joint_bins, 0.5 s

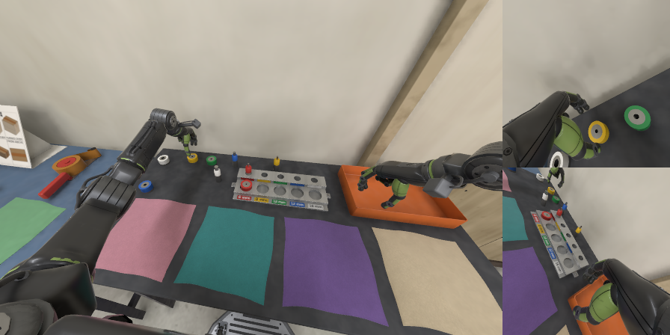R joints 105 79 -100 119 -91 56 -172, 441 -286 1018, 1 0 -100, 84 55 0, 52, tips 15 13 125, 24 80 126, 6 81 126, -10 40 66, -21 39 59. L joints 62 33 -34 53 41 -68 11, 680 381 927, -2 -1 -100, -99 -13 2, 66, tips 15 -6 124, 24 -87 125, 6 -88 125, -10 -40 66, -21 -39 60. Torso joints 423. Base. Head 9 43. Camera 105 12 1397, 72 11 -69, 15 -99 0

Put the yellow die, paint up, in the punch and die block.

128 128 128 128 128 128 128 138 128 128 128 128 128 128 128 128 128 128 128 128 128 128 128 124 126 128 124 127 135 127 176 128 128 128 128 128 128 128 128 128 128 128 128 128 128 128 128 128 128 128 128 128
